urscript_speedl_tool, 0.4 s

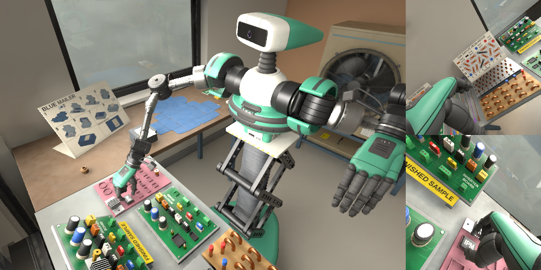R -307 744 629, 0 100 0, -72 0 -69, 16, tips 15 25 124, 15 69 125, 6 43 74, -10 40 66, -21 39 59. L 328 390 349, 0 100 1, 73 0 69, 96, tips 15 12 123, 21 -106 124, 4 -106 125, -13 -107 122, -28 -104 102. Base. Camera 783, 0 57 82, 100 0 0

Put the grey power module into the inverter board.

speedl(in_tool([0.000, 0.001, 0.020, 0.01, 0.00, 0.01]), a=5) # right
rq_move(203) # right
set_thumb([0.000, 0.000, 0.000]) # right
set_index([0.000, 0.000, 0.000]) # right
set_middle([0.000, 0.000, 0.000]) # right
set_ring([0.000, 0.000, 0.000]) # right
set_little([0.000, 0.000, 0.000]) # right
speedl(in_tool([0.000, 0.000, 0.000, 0.00, 0.00, 0.00]), a=5) # left
rq_move(0) # left
set_thumb([0.000, 0.000, 0.000]) # left
set_index([0.000, 0.000, 0.000]) # left
set_middle([0.000, 0.000, 0.000]) # left
set_ring([0.000, 0.000, 0.000]) # left
set_little([0.000, 0.000, 0.000]) # left
set_base([0.000, 0.000, 0.000])
